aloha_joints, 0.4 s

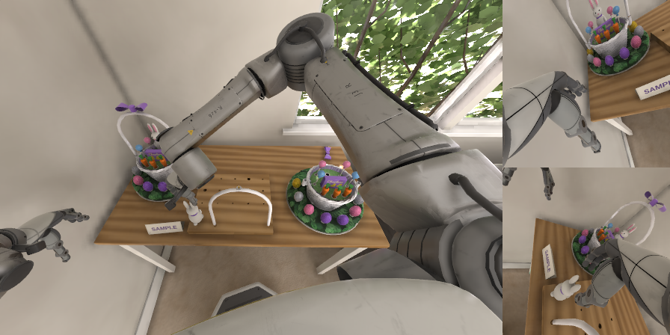R joints 101 27 -99 110 -128 53 -93, 485 103 216, 0 -1 -100, 80 60 0, 60, tips 12 13 134, 26 88 135, 7 89 136, -10 44 71. L joints -11 58 0 135 38 -72 35, 465 442 184, 0 0 -100, -100 0 0, 104, tips 9 10 133, 25 -112 135, 6 -113 135, -11 -113 131. Torso joints 784. Base. Head -17 49. Camera 129 -19 720, 63 -20 -75, -29 -96 0
[-0.200, 1.012, -0.003, 2.349, 0.656, -1.260, 0.618, 1.00, 0.009, 0.010, 0.133, 0.025, -0.112, 0.135, 0.006, -0.113, 0.135, -0.011, -0.113, 0.131, 1.764, 0.467, -1.732, 1.922, -2.231, 0.918, -1.628, 0.58, 0.012, 0.013, 0.134, 0.026, 0.088, 0.135, 0.007, 0.089, 0.136, -0.010, 0.044, 0.071, 0.784, 0.000, 0.000, 0.000, -0.298, 0.851]

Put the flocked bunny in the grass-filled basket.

[-0.201, 1.012, -0.002, 2.348, 0.658, -1.259, 0.617, 1.00, 0.009, 0.010, 0.133, 0.025, -0.112, 0.135, 0.006, -0.113, 0.135, -0.011, -0.113, 0.131, 1.748, 0.463, -1.735, 1.920, -2.255, 0.911, -1.620, 0.58, 0.012, 0.012, 0.134, 0.026, 0.088, 0.135, 0.007, 0.089, 0.136, -0.010, 0.044, 0.071, 0.784, 0.000, 0.000, 0.000, -0.296, 0.851]
